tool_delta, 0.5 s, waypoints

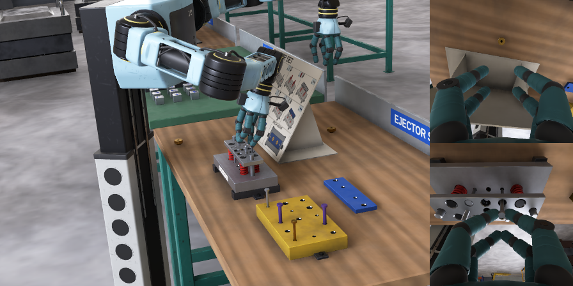R 38 569 1593, -34 94 -8, 25 0 -97, 6, tips 19 -10 131, 19 12 131, -19 6 128, -19 -6 128. L 319 450 1963, -8 100 -3, 41 0 -91, 36, tips 19 26 131, 19 -26 131, -19 -26 131, -19 26 131. Base. Camera 1521, -3 34 94, 100 8 0

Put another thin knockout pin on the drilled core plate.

R502500507500500500494t500510496i500484493m500492496r500508496 L500500500500500500499t500500501i500500500m500500500r500500500 B500500500
